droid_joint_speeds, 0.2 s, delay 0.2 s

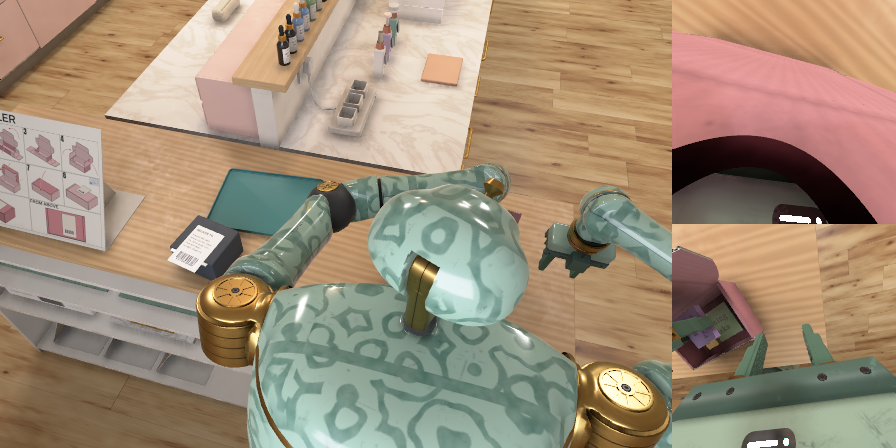R joints 84 58 -74 120 112 -106 93, 461 -243 161, 17 8 -98, 1 -100 -8, 50. L joints 83 -2 -80 72 112 -118 129, 489 -65 109, -1 1 -100, 29 -96 -1, 54. Torso joints 298. Base. Camera -229 -1 1007, 61 19 -76, 28 -96 -2

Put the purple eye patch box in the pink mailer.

[0.00, 0.01, 0.00, 0.00, 0.00, 0.00, -0.01, 0.55, 0.00, -0.01, 0.00, -0.01, 0.00, 0.00, 0.00, 0.57, 0.000, 0.000, 0.000, 0.00]
